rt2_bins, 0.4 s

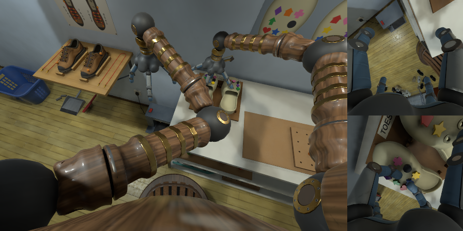R 791 -206 99, 0 0 -100, -90 44 0, 24, tips 0 -24 163, 144 0 159, 1 20 157, -146 0 158. L 633 127 258, 0 0 -100, 0 -100 0, 195, tips 0 110 179, 110 0 179, 0 -110 179, -110 0 179. Base. Camera 101 0 855, 48 2 -87, 4 -100 0

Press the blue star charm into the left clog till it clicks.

0 128 128 139 128 128 128 200 128 125 128 128 128 128 127 134 130 128 128 128 129 128 128 128 128 128 0 128 128 128 128 128 128 128 128 128 128 128 128 128 128 128
